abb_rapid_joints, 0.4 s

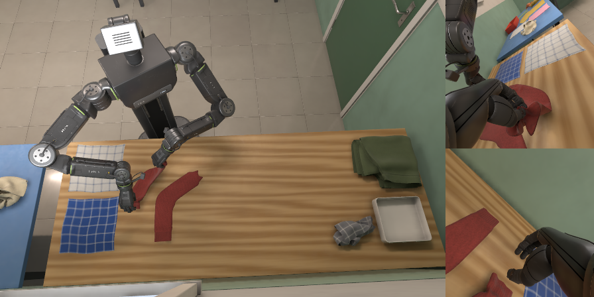R joints 88 70 -116 125 32 -73 104, 461 -323 893, 3 -3 -100, 85 -52 4, 27, tips 12 20 105, 17 59 105, 3 59 105, -10 60 102, -23 61 92. L joints 50 15 -73 112 58 -68 -4, 346 -121 907, 0 -3 -100, -1 100 -3, 0, tips 12 -42 102, 18 -50 106, 3 -47 106, -11 -42 102, -24 -43 92. Torso joints 739. Base. Camera 909 -119 2217, -32 20 -92, 54 84 0
T_ROB_R: MoveAbsJ [88.5,70.1,-115.8,124.8,31.8,-73.4,103.6], vmax, fine, tool0;
T_ROB_R: g_MoveTo 26.9;
T_ROB_R: Set_thumb [12.5,19.7,104.6];
T_ROB_R: Set_index [17.5,59.0,105.1];
T_ROB_R: Set_middle [3.0,59.3,105.1];
T_ROB_R: Set_ring [-10.5,59.6,101.9];
T_ROB_R: Set_little [-23.2,61.5,91.8];
T_ROB_L: MoveAbsJ [50.0,15.0,-72.6,111.9,57.6,-68.4,-4.5], vmax, fine, tool0;
T_ROB_L: g_MoveTo 0.0;
T_ROB_L: Set_thumb [12.2,-41.6,101.6];
T_ROB_L: Set_index [18.4,-49.7,106.0];
T_ROB_L: Set_middle [2.6,-47.4,105.5];
T_ROB_L: Set_ring [-10.7,-41.8,102.0];
T_ROB_L: Set_little [-23.6,-42.7,92.0];
Set_torso [738.9];
Set_base [0.0,0.0,0.0];

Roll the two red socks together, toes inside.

T_ROB_R: MoveAbsJ [86.7,70.6,-116.3,125.6,29.4,-73.7,106.3], vmax, fine, tool0;
T_ROB_R: g_MoveTo 39.2;
T_ROB_R: Set_thumb [12.3,12.7,104.5];
T_ROB_R: Set_index [17.6,65.2,105.1];
T_ROB_R: Set_middle [3.0,65.3,105.1];
T_ROB_R: Set_ring [-10.5,65.8,101.9];
T_ROB_R: Set_little [-23.2,67.6,91.8];
T_ROB_L: Set_thumb [15.2,-54.5,95.3];
T_ROB_L: Set_index [16.8,-33.6,99.5];
T_ROB_L: Set_middle [3.4,-40.8,101.9];
T_ROB_L: Set_ring [-10.6,-41.6,101.9];
T_ROB_L: Set_little [-23.5,-42.7,92.0];
Set_base [0.0,-0.1,0.0];
